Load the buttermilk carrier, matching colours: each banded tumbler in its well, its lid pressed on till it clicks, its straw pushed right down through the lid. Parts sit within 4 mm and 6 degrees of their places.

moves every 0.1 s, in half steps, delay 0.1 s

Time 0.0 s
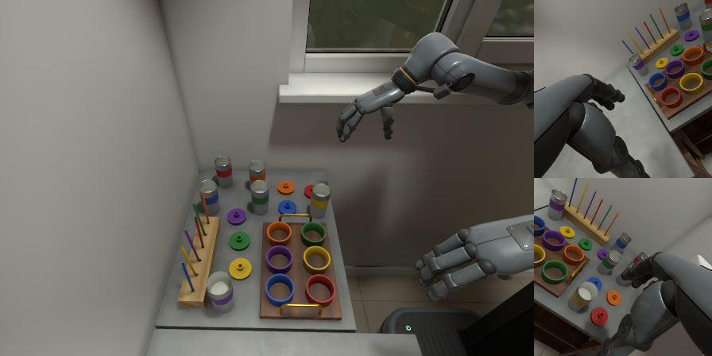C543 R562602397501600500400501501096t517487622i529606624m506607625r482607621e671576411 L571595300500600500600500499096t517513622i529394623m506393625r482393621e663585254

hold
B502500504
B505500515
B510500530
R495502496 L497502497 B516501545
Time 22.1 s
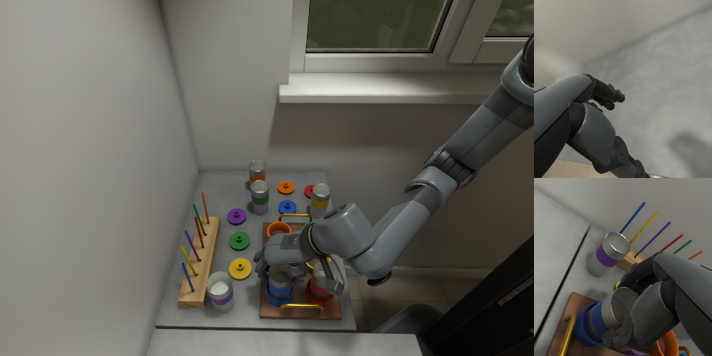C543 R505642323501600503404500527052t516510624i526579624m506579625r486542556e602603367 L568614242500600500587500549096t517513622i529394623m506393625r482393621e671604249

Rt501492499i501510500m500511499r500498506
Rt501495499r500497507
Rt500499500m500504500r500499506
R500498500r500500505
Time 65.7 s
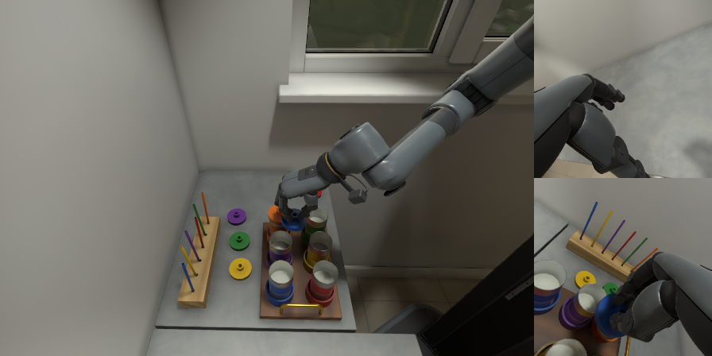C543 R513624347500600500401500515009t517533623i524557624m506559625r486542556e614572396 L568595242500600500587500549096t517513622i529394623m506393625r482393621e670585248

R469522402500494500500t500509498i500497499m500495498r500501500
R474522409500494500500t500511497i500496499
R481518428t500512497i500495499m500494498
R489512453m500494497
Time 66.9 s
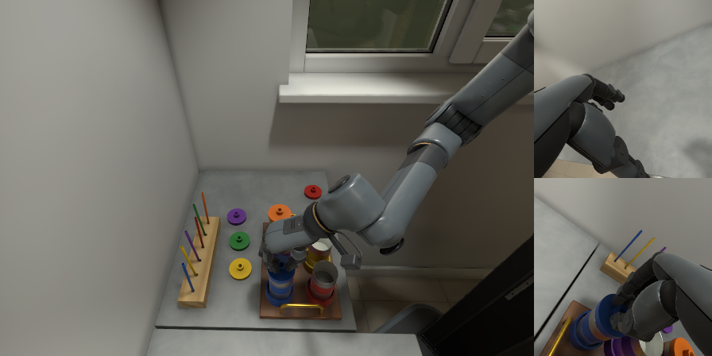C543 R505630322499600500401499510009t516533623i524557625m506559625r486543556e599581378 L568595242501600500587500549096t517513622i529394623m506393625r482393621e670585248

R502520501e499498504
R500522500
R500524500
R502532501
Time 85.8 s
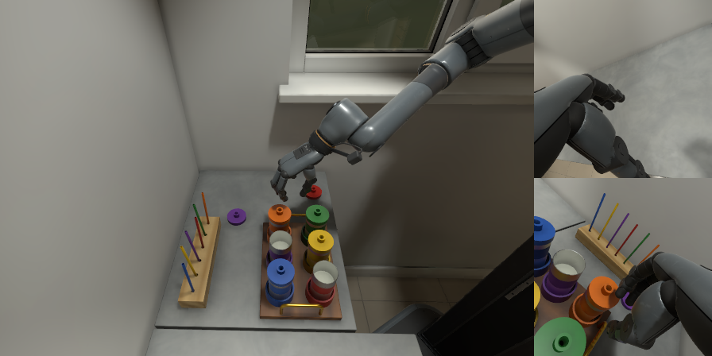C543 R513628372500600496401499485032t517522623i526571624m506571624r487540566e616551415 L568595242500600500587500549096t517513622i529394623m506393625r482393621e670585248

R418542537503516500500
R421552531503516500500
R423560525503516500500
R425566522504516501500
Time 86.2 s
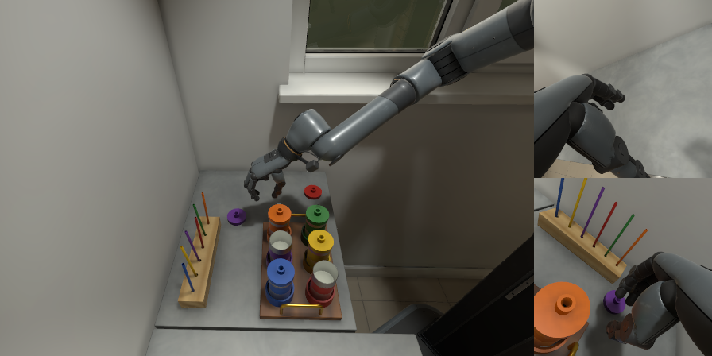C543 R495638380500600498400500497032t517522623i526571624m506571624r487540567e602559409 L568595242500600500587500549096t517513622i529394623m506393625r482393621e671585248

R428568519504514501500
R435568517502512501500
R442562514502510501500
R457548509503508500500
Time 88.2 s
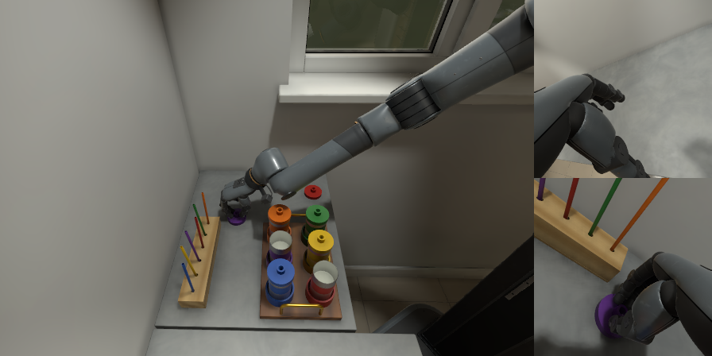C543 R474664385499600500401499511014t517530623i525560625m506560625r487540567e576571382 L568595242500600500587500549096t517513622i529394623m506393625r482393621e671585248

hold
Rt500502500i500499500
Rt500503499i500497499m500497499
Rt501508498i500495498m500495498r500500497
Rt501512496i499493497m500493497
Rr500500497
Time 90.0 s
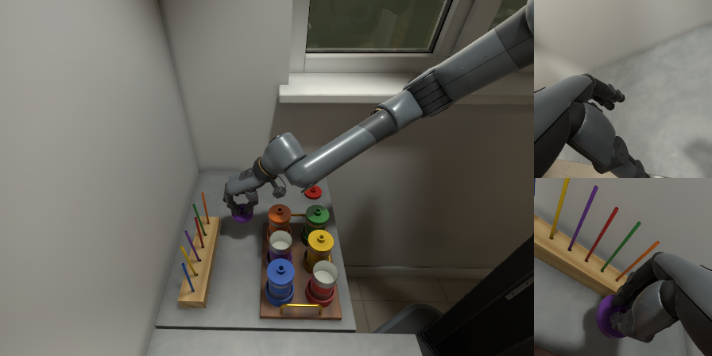C543 R482640369498600500401498511008t517533623i524557625m506560624r487542557e589570393 L568595242501600500587500549096t517513622i529394623m506393625r482393621e670586248

R534430430
R551448428
R565468429
R573492436500500497500e539512496
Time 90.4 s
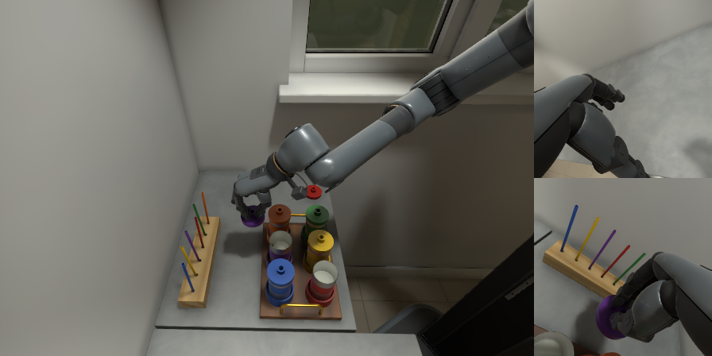C543 R491627354499600501401499510008t517533623i524556625m506559624r486543556e594571395 L568595242501600500587500549096t517513622i529394623m506393625r482393621e670585248

R574512444e539510493
R556518460
R536516475t501510498i500495498m500496499
R519510487t501508498i500496498
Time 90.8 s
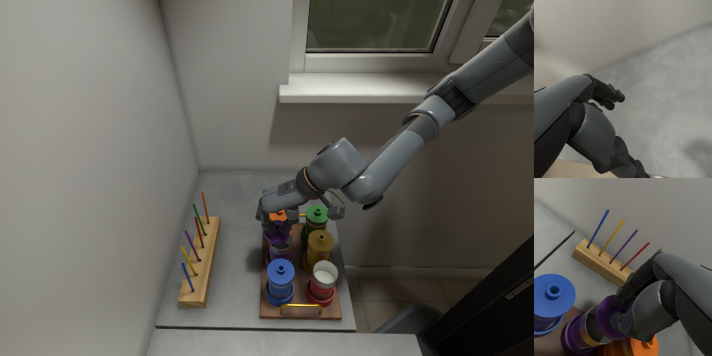C543 R505628344499600501401499510008t517533623i524556625m506559624r486543556e602573393 L568595242500600500587500549096t517513622i529394623m506393625r482393621e670585248

hold
Rm500496498
hold
R500502500
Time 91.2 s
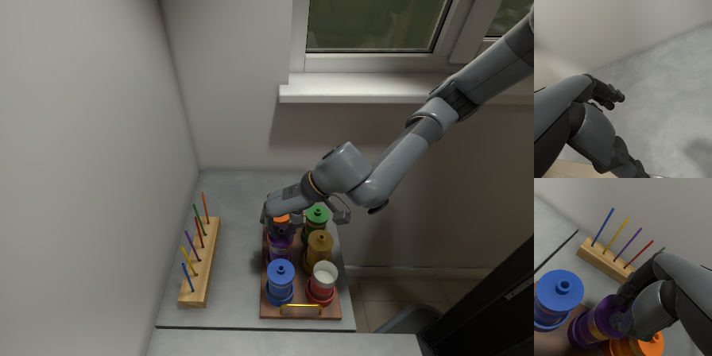C543 R506629343500600501401500510008t517533623i524556624m506560624r486543556e604574393 L568595242501600500587500549096t517513622i529394623m506393625r482393621e671585248

R500508497
R500516497502500501500
R500518497
R500518497
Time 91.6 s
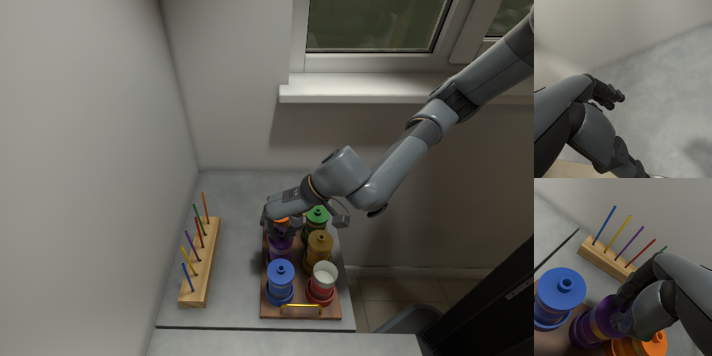C543 R506632342499600501401499510008t517533623i524556624m506560624r486543556e604574392 L568595242500600500587500549096t517513622i529394623m506393625r482393621e671585248

R500522500
R502524501
R502530501500500500500
R502538501t501510497m500495498
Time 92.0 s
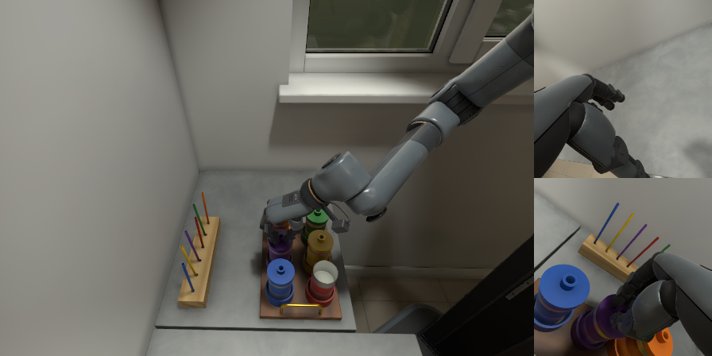C543 R506634342498600501401498510008t517533623i524556624m506560624r486543556e604575391 L568595242500600500587500549096t517513622i529394623m506393625r482393621e671585248

R500540500t502511497i500495498
R499538502
R499530504m500493497
R499520504 L490502500
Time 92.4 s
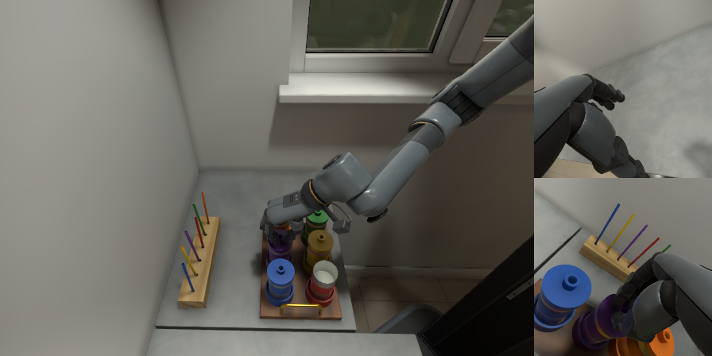C543 R506634342498600501401498510007t516534622i524555624m506561624r486543556e604575390 L569595242500600500587500549096t517513622i529394623m506393625r482393621e671585248

R497512503
R499506502
R500504503
hold
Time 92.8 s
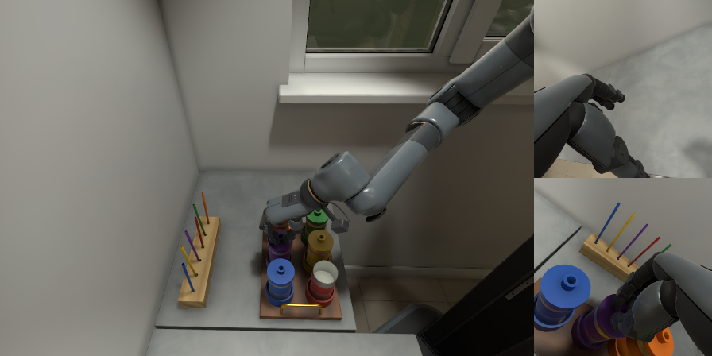C543 R506634342499600501401499510007t516534623i524555624m506560624r486543556e604575391 L568595242500600500587500549096t517513622i529394623m506393625r482393621e671585248

R500504503 L499500502
hold
Rt501508498i500497499m500495499
Rt500503500i500499500m500498500
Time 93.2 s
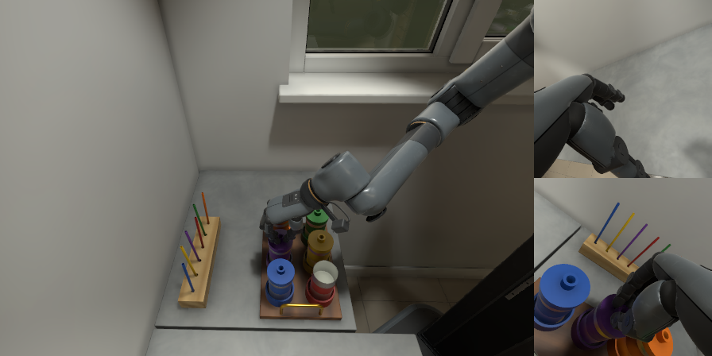C543 R506634342499600501401499510007t516534623i524555624m506560624r486543556e604575391 L568595242500600500587500549096t517513622i529394623m506393625r482393621e671585248

R499502502t500499500i500501500m500501500
Ri500501500
R500498503t500498500i500502500m500502500
R500486503t500497500i500503500m500503500
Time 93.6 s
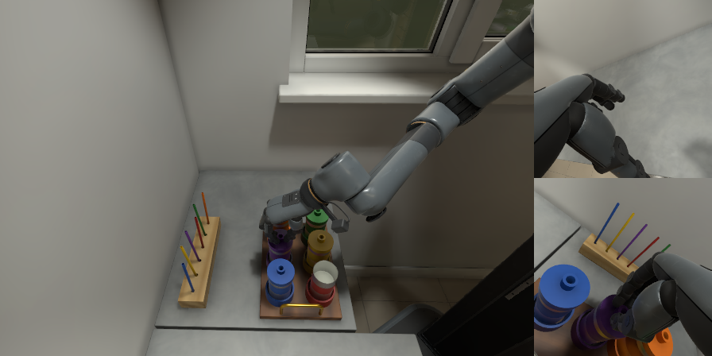C543 R506634342499600501401499510010t516533623i524556624m506562624r486543556e604575391 L568595242500600500587500549096t517513622i529394623m506393625r482393621e671585248

R501470506t500494500i501508500m500506500r500499502e499492514
R505460522500504500500t500491500i501513500m500508499r500498505e507486523 L500500500
R512460546500508500500m500506500r500497506
R520472570500512500500r500498507
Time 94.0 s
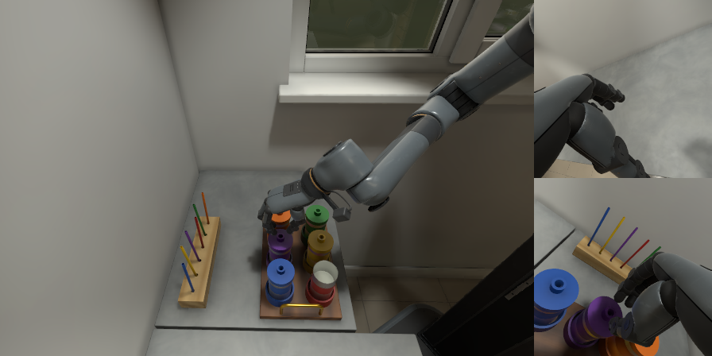C543 R507627345499600501401499512025t516526623i525566624m506569624r487542559e605573393 L568595242501600500587500549096t517513622i529394623m506393625r482393621e671585248

R527488587500514500500i500503501r500499505
R532506593500516500500m500501500r500500504
R536520592500518500500
R539532586500520500500e554482513
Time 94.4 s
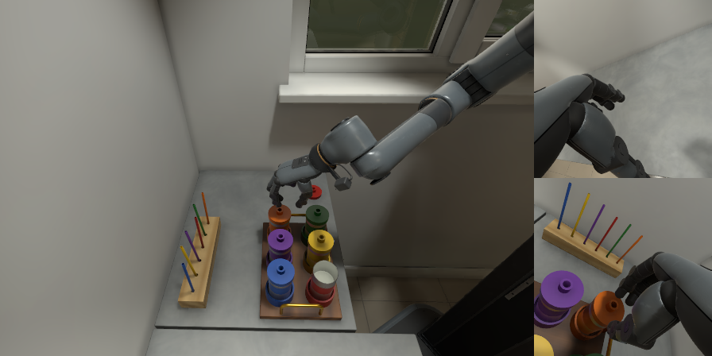C543 R513626364499600501403499523032t516523623i526571625m506571624r487540566e615568400 L568595242500600500587500549096t517513622i529394623m506393625r482393621e670585248

R541542583500522500500r500500501
R541548577500520500500 L501500498
R542554575500520500500
R542556575501520498500
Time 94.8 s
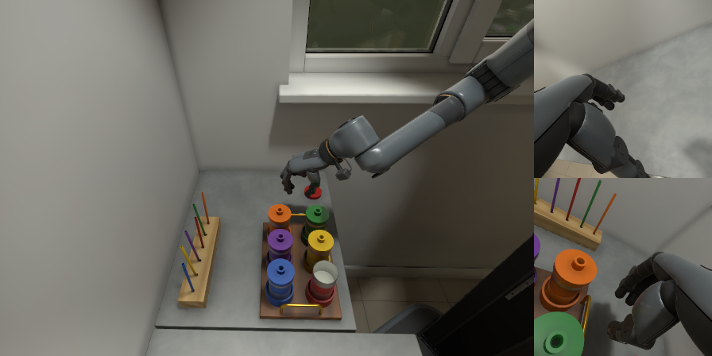C543 R521635382499600501407499538032t516522623i526571625m506571624r487540567e626566401 L568595242500600500587500549096t517513622i529394623m506393625r482393621e671585248

R543556577501520498500
R540556574500520500500e526498490
R540558574500518500500
R537554569500516500500 L499500502
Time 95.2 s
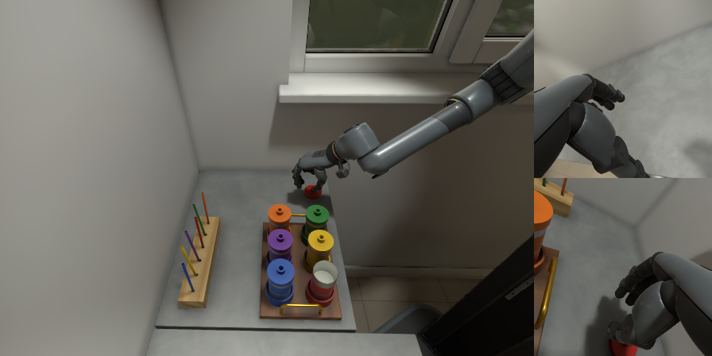C543 R530647398500600501414499551032t516522623i526571625m506571624r487540567e633565399 L568595242500600500587500549096t517513622i529394623m506393625r482393621e671585248

R533550561500512500500
R525540546500508500500
R516524531500506500500
R509512515
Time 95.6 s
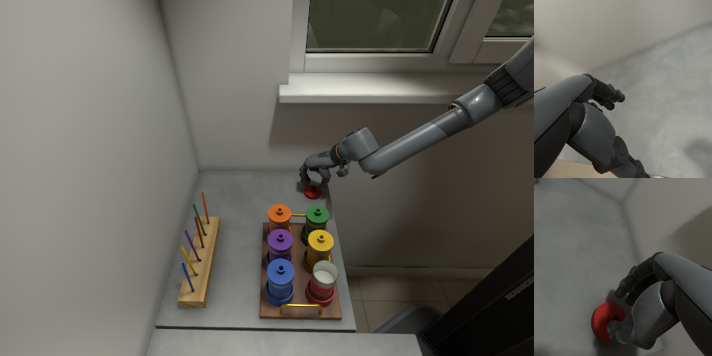C543 R537657410500600500419500558032t516522623i526571625m506571624r487540567e636566396 L568595242500600500587500549096t517513622i529394623m506393625r482393621e670585248

hold
hold
hold
R500512497502500501500t501504500i499494499m500495500
R500524497
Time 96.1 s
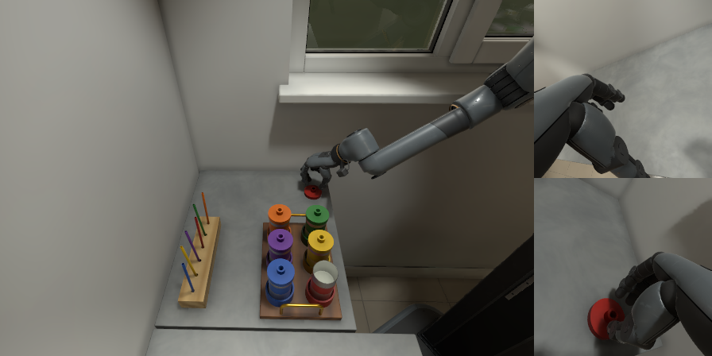C543 R537658411500600500419500559032t516522623i526571625m506571624r487540567e636567396 L568595242500600500587500549096t517513622i529394623m506393625r482393621e670585248

R498528499i499494500
R500524500t500503500i500496500m500495500
R500514500i500496500m500495500
Rt500503500i500495500
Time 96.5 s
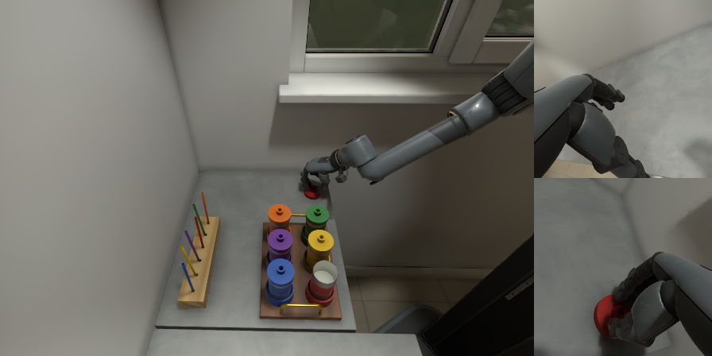C543 R537663411500600501419499559022t517526623i525565625m506566624r487540567e634570393 L568595242500600500587500549096t517513622i529394623m506393625r482393621e670585248

Rm500495500
Rt500503500i500496500m500495500
Rt500503500i500496500m500495500
Rt500503500
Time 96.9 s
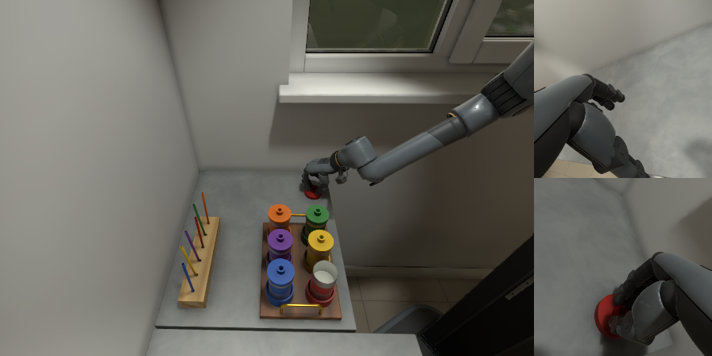C543 R537664411499600501419499559014t517529623i525560625m506560625r487540567e634570392 L568595242500600500587500549096t517513622i529394623m506393625r482393621e670585248

Rt500501500i500499500m500499500
Rt500504499i500499499m500498498r500500498
Rt500506498i500498499m500497498r500500497
R499490494500498500500t500507498i500497499m500495498
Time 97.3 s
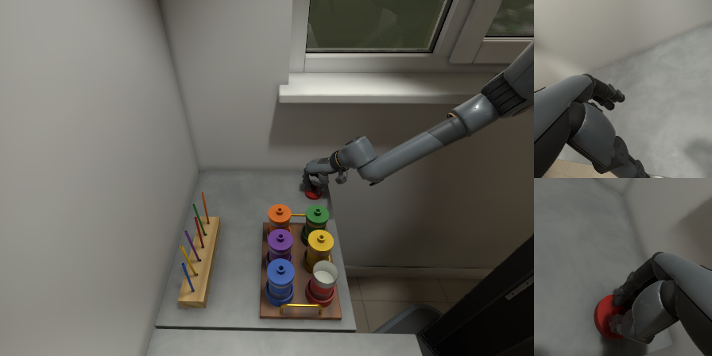C543 R537664411499600501419499559011t517530623i524557625m506558625r487540567e634570392 L568595242500600500587500549096t517513622i529394623m506393625r482393621e670585248

R499476489t500508498i500496499r500500497
R497456472500496500500r500500497e515482517
R494442451500492500500m500495498e518478520
R492430437500490500500r500500497e519478518
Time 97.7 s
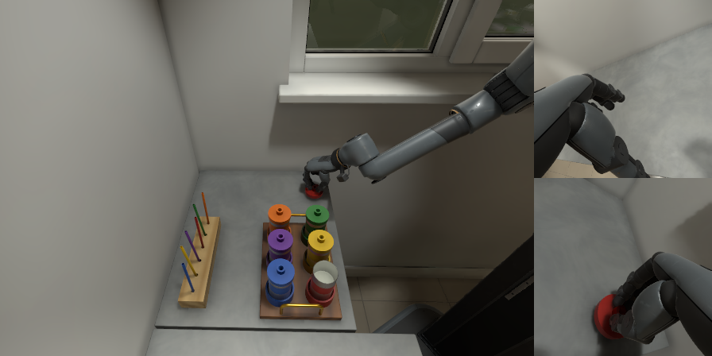C543 R537659408499600501418499557009t517531623i524556624m506558625r487540563e636568394 L568595242501600500587500549096t517513622i529394623m506393625r482393621e670585248

R490424430500488500500t501509498i500496499m500494498
R489422424500484500500t501511497i500495498r500500497
R491422426498484499500t501512497m500493497r500501497
R491422423498484499500
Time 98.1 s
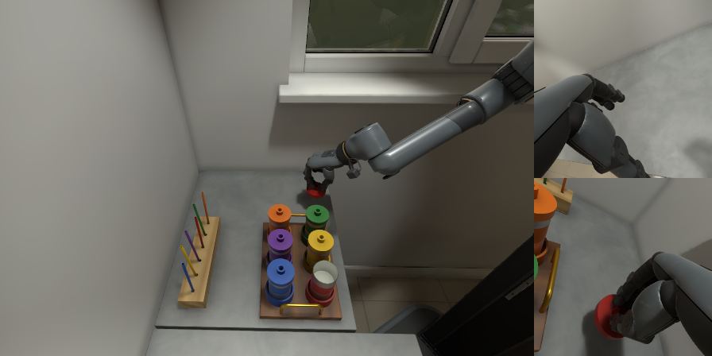C543 R535643393499600501413498549009t517532623i524556624m506558625r487540559e640564397 L568595242501600500587500549096t517513622i529394623m506393625r482393621e670585248

R492424421500482500500e490488518
R492430418500482500500r500501499e483492517
R493436414498482499500
R495452405498482499500t501509498i500496499m500494498r500502499
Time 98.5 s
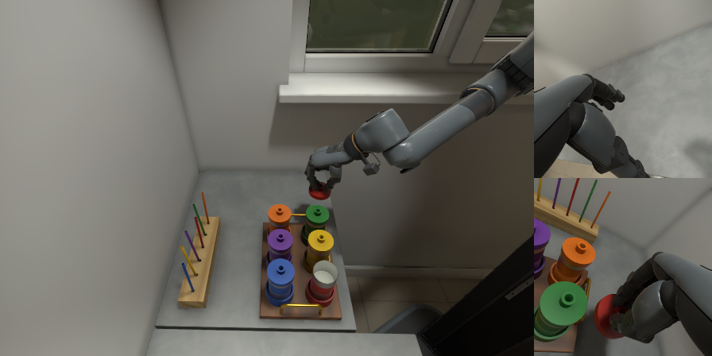C543 R533626376499600501407499538008t517532623i524556624m506557625r487541557e638561401 L568595242500600500587500549096t517513622i529394623m506393625r482393621e670585248

R497470399500482500500t501508498i500497499m500495498
R496486394500482500500
R496498391498484499500e455536476
R493510391498484499500t500510497i500496499m500494497e449538471
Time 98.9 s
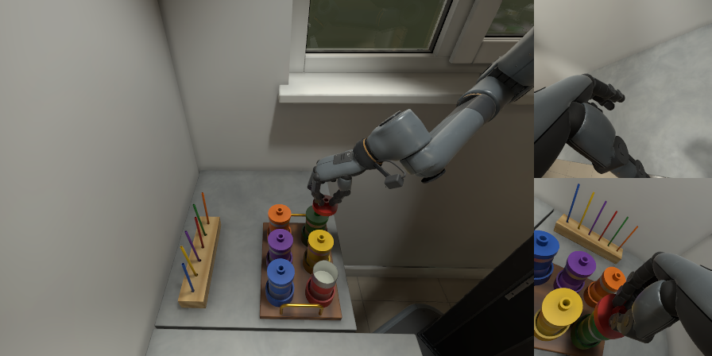C543 R533619355499600501403499525009t517532623i524556624m506557625r486543556e632566398 L568595242500600500587500549096t517513622i529394623m506393625r482393621e670585248

R491522394500486500500t500511497i500495499e451540462
R490534404500488500500i500495498
R490540414498488499500m500493497
R492534437t501511497
